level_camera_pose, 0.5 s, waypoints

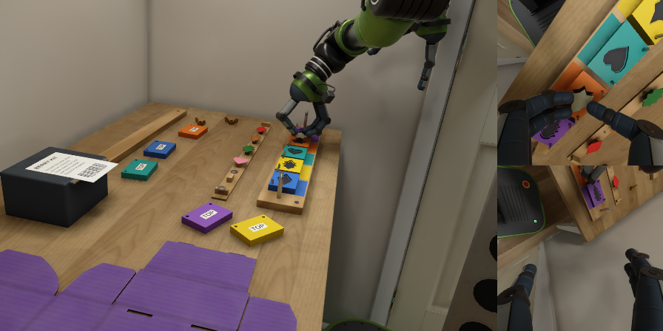R 382 166 1090, -33 91 24, -74 -41 54, 126, tips 0 -75 146, 12 74 147, -12 74 147. L 153 333 991, -5 100 -3, -92 -6 -38, 17, tips 0 17 129, 12 -16 131, -12 -17 131. Base. Camera 373, 4 39 92, 100 -9 0
R596542523467591524426459554126t500500500i500500500m500500500 L538583498495600497408494462017t500500500i500500500m500500500 B500500500

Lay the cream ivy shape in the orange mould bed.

L538586498495600496407494464015i500501499m500501500
